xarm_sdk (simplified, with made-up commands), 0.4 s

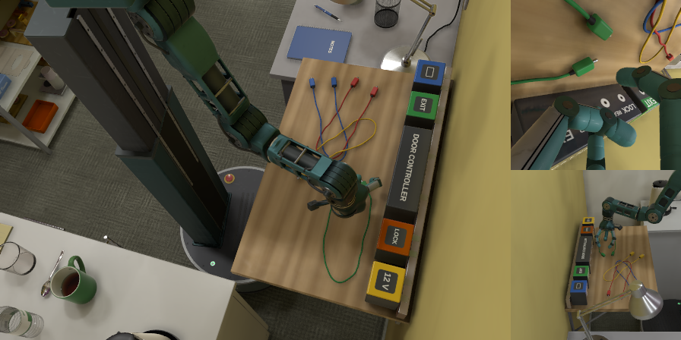R 478 -110 60, 24 62 -75, 12 74 66, 47, tips 0 29 106, 29 17 153, -29 17 153. Base. Camera 467 -626 1207, -21 41 -89, 98 15 -16
arm.set_servo_cartesian([478.3, -109.9, 60.4, 138.6, 6.3, 165.5])
arm.set_gripper_position(271)
arm.move_thumb(0.0, 29.1, 106.2)
arm.move_index(28.8, 16.6, 152.6)
arm.move_middle(-28.7, 16.6, 152.6)
base.move(0.0, 0.0, 0.0)

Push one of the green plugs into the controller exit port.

arm.set_servo_cartesian([498.5, -110.1, 45.7, 141.9, 9.6, 175.3])
arm.move_thumb(0.0, 29.3, 105.6)
arm.move_index(29.5, 16.9, 153.3)
arm.move_middle(-29.5, 16.9, 153.3)
base.move(-0.1, 0.0, 0.0)
